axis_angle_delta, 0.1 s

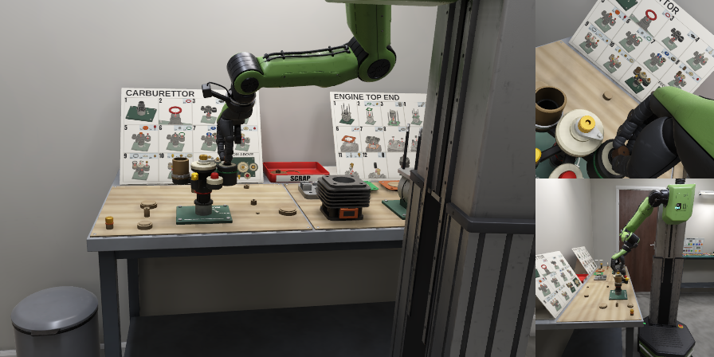R 290 -403 148, -1 4 -100, 27 -96 -4, 7, tips 15 36 124, 24 57 125, 6 58 125, -10 42 56. Base. Camera 220 719 414, -2 -96 -27, -100 1 4

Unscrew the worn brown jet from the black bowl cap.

position: 0.1 -0.1 -0.2; rotation: -0.07 -0.03 1.00 10.5; gripper: 0.0; thumb: 0.1 2.1 -0.9; index: -0.2 -1.0 -0.4; middle: 0.0 -0.8 -0.4; ring: 0.0 0.0 0.0
base: 0.0 0.0 0.0
